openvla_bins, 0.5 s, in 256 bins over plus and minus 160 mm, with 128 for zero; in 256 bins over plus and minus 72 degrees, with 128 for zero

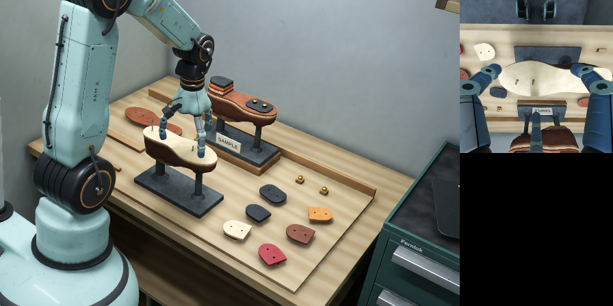R -100 -39 1364, -7 82 57, -41 -54 73, 124, tips 0 -70 147, 60 34 147, -60 35 147. Base. Camera 962, 7 -82 -57

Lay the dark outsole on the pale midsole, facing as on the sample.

88 59 188 128 130 129 222 128 128 128 128 128 128 128 128 128 128 128 128
